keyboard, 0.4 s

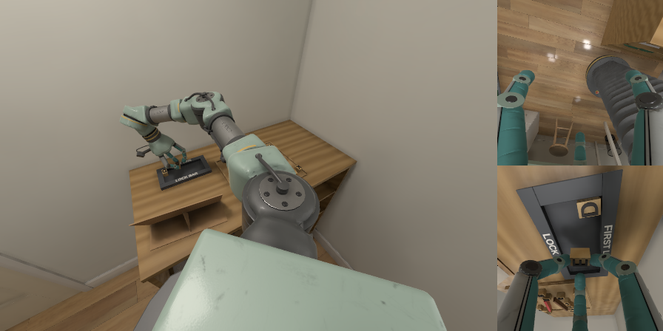R -309 494 547, 30 95 12, 13 -17 98, 30, tips 0 -24 147, 21 13 147, -18 11 146. L -426 325 -130, 0 100 0, 27 0 96, 142, tips 0 82 147, 71 -41 147, -71 -41 147. Base. Head -74 43. Camera 1413, 0 68 73, 100 0 0

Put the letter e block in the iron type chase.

R> a20 f9 q5 x15 index 0 -1 0
